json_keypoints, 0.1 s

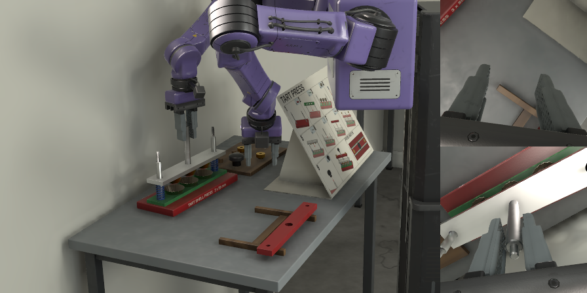R 498 -93 170, 0 0 -100, 72 69 0, 23. L 300 2 133, 3 -42 -91, -100 -7 0, 54. Base. Camera 234 1738 723, 9 -95 -30, -100 -8 -4
{"right": {"points": [497.7, -93.3, 290.0, 482.1, -108.2, 170.0, 513.4, -78.2, 170.0]}, "left": {"points": [295.9, 53.0, 241.8, 262.9, -0.2, 133.0, 336.6, 4.7, 133.2]}, "base": [0.0, 0.0, 0.000]}

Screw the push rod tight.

{"right": {"points": [498.2, -93.3, 290.7, 493.2, -114.5, 170.7, 503.1, -71.8, 170.7]}, "left": {"points": [295.8, 52.8, 241.8, 262.8, -0.4, 133.0, 336.5, 4.5, 133.3]}, "base": [-0.1, 0.0, 0.000]}
